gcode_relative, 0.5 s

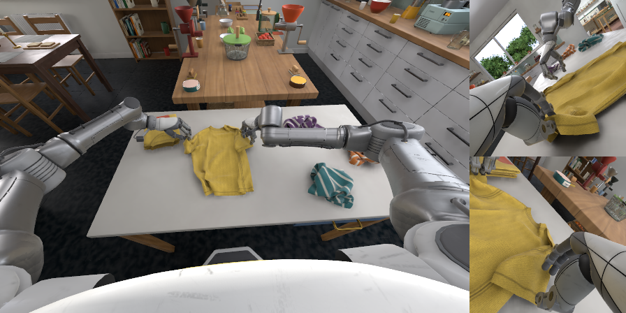R 662 -120 842, 0 0 -100, 93 38 0, 38, tips 14 24 134, 25 77 135, 6 78 135, -11 78 131. L 686 186 853, 7 -42 -91, -13 90 -42, 0, tips 18 -47 132, 26 -62 135, 6 -60 135, -11 -55 132. Base. Camera 131 -6 1414, 60 -5 -80, -9 -100 0

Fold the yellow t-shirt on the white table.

T1 G91 G1 X1.8 Y0.2 Z-19.5 A0.0 B-0.1 C-0.3 S37.5
